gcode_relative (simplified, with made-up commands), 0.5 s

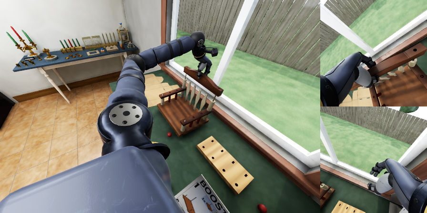R 646 72 551, -1 39 -92, 99 11 3, 26, tips 15 26 124, 24 67 125, 6 67 125, -10 40 66, -21 39 60. L 557 516 326, -10 -4 -99, -99 -10 10, 19, tips 15 -29 124, 24 -63 125, 6 -64 124, -10 -43 56, -22 -42 51. Base. Head 66 46. Camera 83 74 680, 28 63 -72, 91 -41 0

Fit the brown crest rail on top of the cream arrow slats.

T2 G91 G1 X-0.5 Y0.1 Z-11.3 A-0.2 B-0.1 C0.0 S3.8
T2 M100 (thumb) 0.6 -1.8 -0.6
T2 M100 (index) 0.1 1.9 -0.6
T2 M100 (middle) -0.4 1.9 -0.6
